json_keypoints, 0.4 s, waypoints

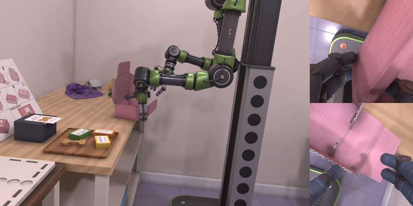R 381 -139 113, 47 -7 -88, 43 -86 29, 52, tips 0 -35 145, 12 34 146, -12 34 147. L 423 124 21, -10 -13 -99, 23 -97 11, 2, tips 0 7 143, 12 -14 146, -12 -10 147. Base. Camera 310 1495 414, 4 -97 -22, -99 -6 8
{"right": {"points": [324.7, -131.4, 218.8, 365.3, -108.5, 102.5, 396.0, -170.2, 123.3], "thumb": [0.0, -35.0, 145.0], "index": [11.5, 33.9, 146.5], "middle": [-11.5, 34.2, 146.6]}, "left": {"points": [435.9, 139.5, 139.5, 426.0, 113.0, 22.4, 420.9, 134.5, 20.0], "thumb": [0.0, 6.9, 143.0], "index": [11.5, -14.4, 146.5], "middle": [-11.5, -10.3, 146.6]}, "base": [0.0, 0.0, 0.000]}

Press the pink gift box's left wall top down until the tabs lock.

{"right": {"points": [314.6, -110.3, 210.5, 358.0, -88.9, 94.4, 393.1, -150.6, 120.8], "thumb": [0.0, -37.1, 145.0], "index": [11.5, 35.0, 146.5], "middle": [-11.5, 36.2, 146.6]}, "left": {"points": [435.6, 139.8, 139.7, 425.3, 114.3, 22.5, 420.8, 133.6, 20.3], "thumb": [0.0, 4.7, 141.7], "index": [11.5, -11.6, 145.9], "middle": [-11.5, -7.4, 145.6]}, "base": [0.1, -0.7, 0.001]}
